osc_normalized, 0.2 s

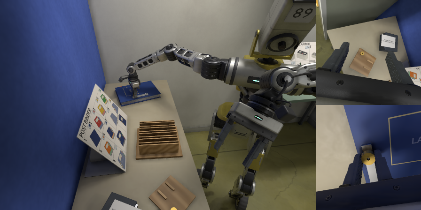R -40 -732 862, 0 0 -100, -68 -74 0, 24. L 532 -84 1179, 60 -28 -75, -4 -95 32, 70. Base. Camera 863 -138 1540, -74 -34 -59, -40 92 -2

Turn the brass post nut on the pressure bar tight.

[0.004, 0.004, 0.000, 0.000, 0.000, -0.342, 1.00, 0.000, 0.000, 0.000, 0.000, 0.000, 0.000, -0.27, 0.000, 0.000, 0.000]
